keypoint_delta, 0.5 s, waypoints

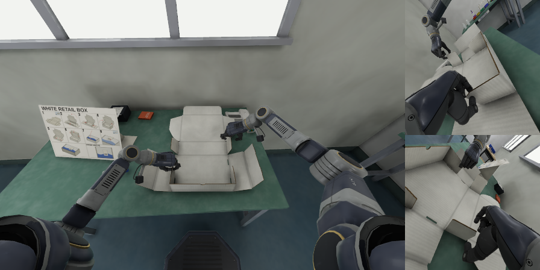R 157 587 490, -5 98 18, -100 -5 3, 32, tips 16 13 113, 16 77 109, 6 44 75, -10 40 66, -22 39 60. L -148 638 333, 17 98 10, -96 18 -21, 0, tips 17 -37 106, 19 -51 108, 6 -45 63, -10 -43 56, -22 -42 50. Base. Head 0 48. Camera 1449, 0 74 67, 100 0 0

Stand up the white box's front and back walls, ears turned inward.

R500508500477500501524502500t502517493i502485499m500499500r500500500l500500500 L501509480490493546490492549t502487494i504516488m500501500r500501500l500500500 B500500500
